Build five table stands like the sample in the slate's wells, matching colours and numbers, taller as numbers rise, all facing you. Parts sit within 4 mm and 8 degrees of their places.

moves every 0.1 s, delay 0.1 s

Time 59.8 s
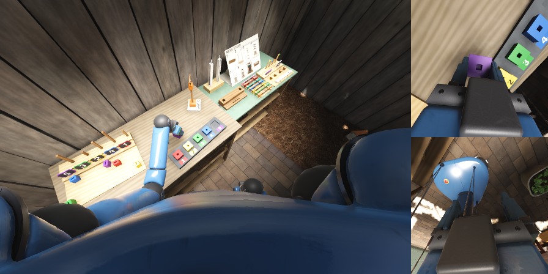C561 R547699273500600501599500513094e570626197 L461687366515594532590501457049e447646268

L549500524503509498500
L549499523503509498500
L549499522503509498500
L550500522503509498500
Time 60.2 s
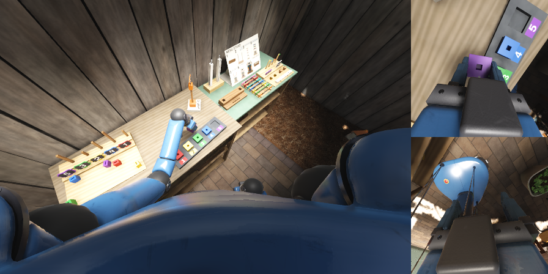C561 R547699273500600501599500513094e570626197 L483687376521592533584501445049e454641279

L550501521503508497500
L549503521503508497500
L548507520503509498500
L541511517503507498500
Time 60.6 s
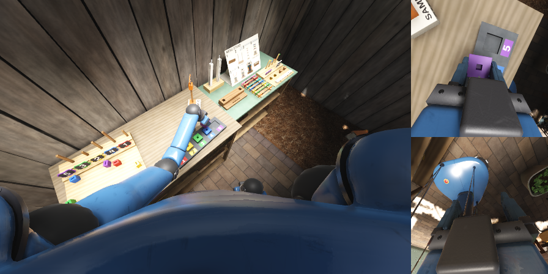C561 R547699273500600501599500513094e570626197 L505688385528590533576500435049e462634290

L530514514502505498500
L518515509501504498500
L507513504
L501508501
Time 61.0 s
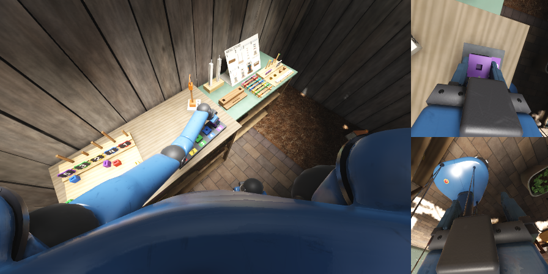C561 R547699273500600501599500513094e570626197 L520694391534588533570500428049e470624300

hold
hold
hold
hold
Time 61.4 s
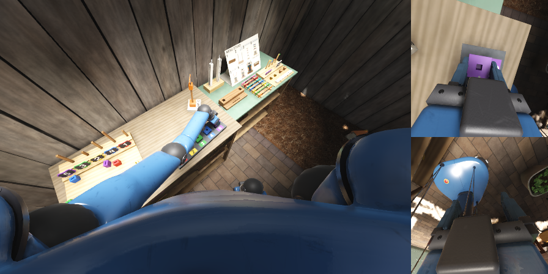C561 R547699273500600501599500513094e570626197 L521696391534588533569500428049e470623301

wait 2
L500500499
L500502499501500500500
L500504500
L500505500
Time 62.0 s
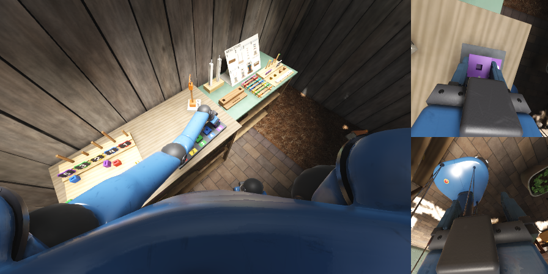C561 R547699273500600501599500513094e570626197 L520697391534588533569500428049e470623301

L500505500
L500505500
L500505500
L500505499
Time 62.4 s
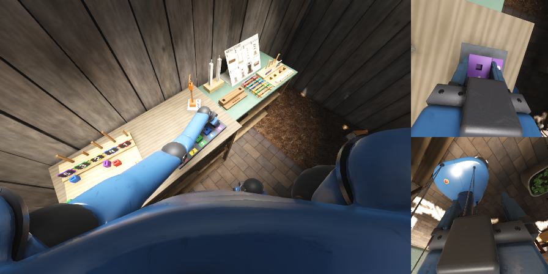C561 R547699273500600501599500513094e570626197 L520699391534588533569501428049e471622302

L499504499
L500502500
hold
hold
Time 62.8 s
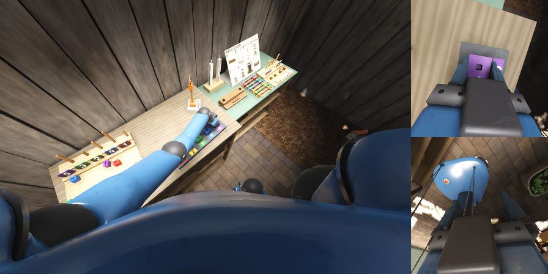C561 R547699273500600501599500513094e570626197 L520701391534588534569501428049e471621303

L500500500500500500511
hold
hold
hold
hold
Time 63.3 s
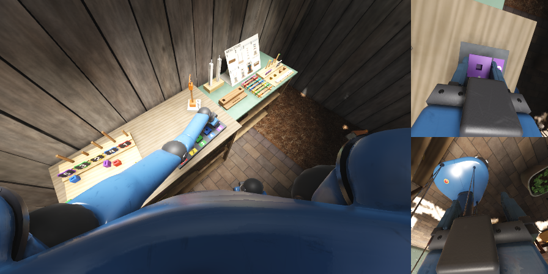C561 R547699273500600501599500513094e570626197 L520701391534588533569501428056e471621303

L500500500
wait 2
L500490500500500500468
L498481500
L490481498500498501500
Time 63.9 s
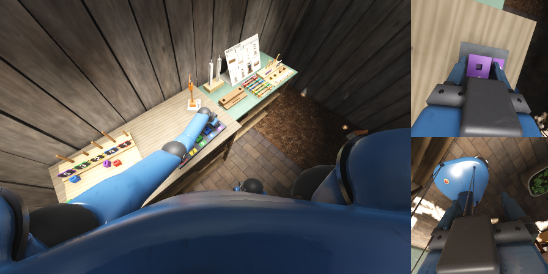C561 R547699273500600501599500513094e570626197 L520699391534588534569501428060e471622302

L480486495500496501500
L467489491499494500500
L456489489499492500500
L450490488499490501500
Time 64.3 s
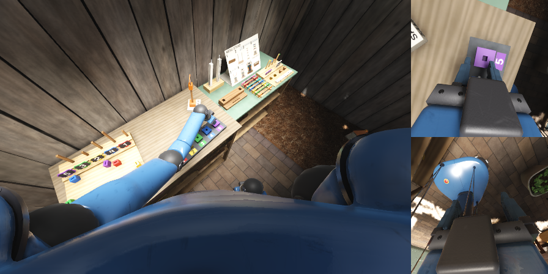C561 R547699273500600501599500513094e569626197 L512693389531588535573501432034e465630294

L448492488499490501500
L447493488499490501500
L447493488499490501500
L448494487499490501500
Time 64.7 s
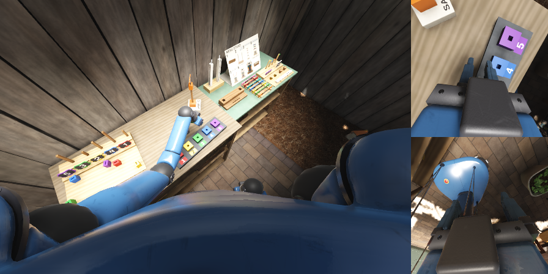C561 R547699273500600501599500513094e570626197 L489688384525589538583501444028e456639284

L447495487498490501500
L447495486498490500500
L448495486499490500500
L448495486499490501500
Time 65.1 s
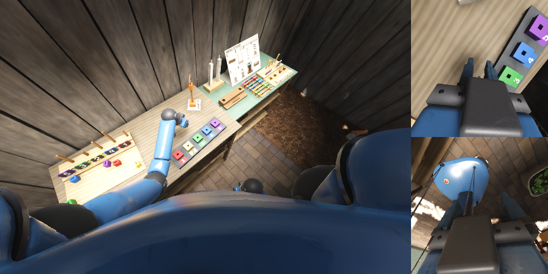C561 R547699273500600501599500513094e570626197 L466686378519590539590500457028e448643276

L448496485499490501500
L448497484499490501500
L448497484499490501500
L448497484498490500500
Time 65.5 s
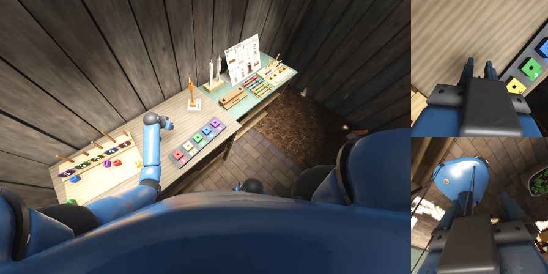C561 R547699273500600501599500513094e570626197 L442684372512591541596501471028e443645270

L448497484499490500500
L448498484499489501500
L448498483499489501500
L449498483499490500500
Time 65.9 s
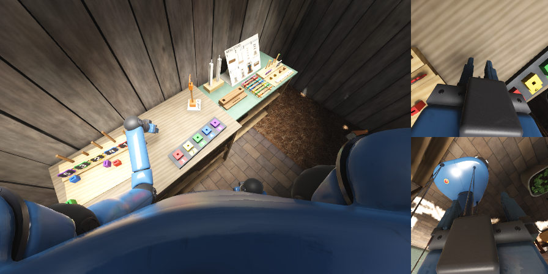C561 R547699273500600501599500513094e570626197 L419683365505591540599500487028e438646266

L449498483498490500500
L448497484498490501500
L448496484499490501500
L448496484499490500500
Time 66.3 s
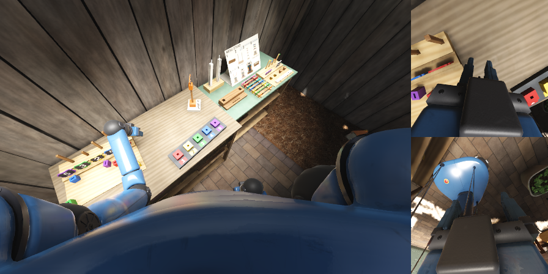C561 R547699273500600501599500513094e570626197 L396682358499592539600500502028e433645266

L448495484499490500500
L448495483499490500500
L448494484499490501500
L449493485499490501500
